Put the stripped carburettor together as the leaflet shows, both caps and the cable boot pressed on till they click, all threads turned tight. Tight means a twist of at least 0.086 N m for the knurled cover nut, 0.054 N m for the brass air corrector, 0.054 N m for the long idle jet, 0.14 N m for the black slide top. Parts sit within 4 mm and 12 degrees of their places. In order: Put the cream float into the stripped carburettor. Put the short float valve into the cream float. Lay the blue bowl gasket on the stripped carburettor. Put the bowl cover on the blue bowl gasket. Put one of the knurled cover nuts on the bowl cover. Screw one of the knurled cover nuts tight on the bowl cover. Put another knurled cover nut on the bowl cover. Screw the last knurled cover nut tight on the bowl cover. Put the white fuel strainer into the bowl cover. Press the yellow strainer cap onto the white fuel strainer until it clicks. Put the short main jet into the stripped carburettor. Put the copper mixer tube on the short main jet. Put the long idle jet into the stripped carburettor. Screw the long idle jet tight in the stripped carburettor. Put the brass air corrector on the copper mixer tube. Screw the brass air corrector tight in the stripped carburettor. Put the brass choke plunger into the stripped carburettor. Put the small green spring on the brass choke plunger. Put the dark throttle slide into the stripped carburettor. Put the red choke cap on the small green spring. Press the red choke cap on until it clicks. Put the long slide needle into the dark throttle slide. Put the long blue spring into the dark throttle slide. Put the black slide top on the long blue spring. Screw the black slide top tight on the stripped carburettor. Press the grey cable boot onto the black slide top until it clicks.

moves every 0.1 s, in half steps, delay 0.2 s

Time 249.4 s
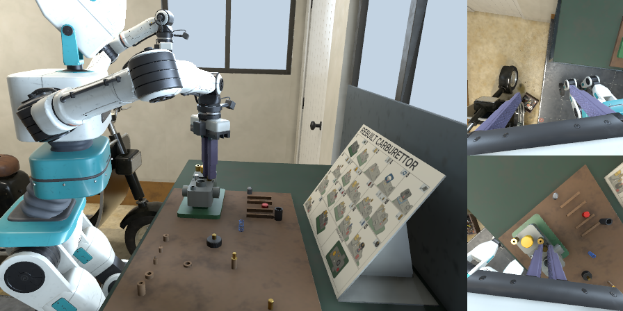C517 R483588483500600500561500421013e463510411 L429537612500600500522500402128e363504624

hold
R500500500500492500500
R500500500500454500500
R500500500500414500500
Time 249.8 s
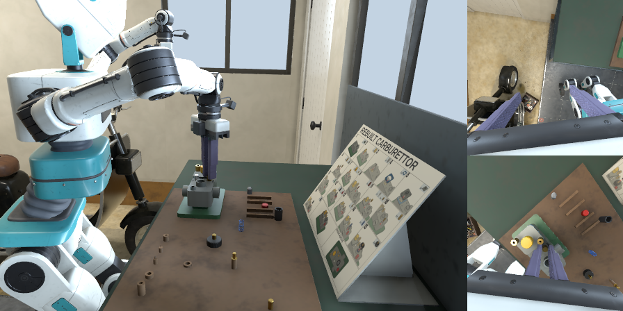C517 R483588483500600500562500422017e463510411 L429537612500600500522500402128e363504624

R500500500500396500500
R500500500500392500500
R500500500500392500500e504512499
R500500500500400500500
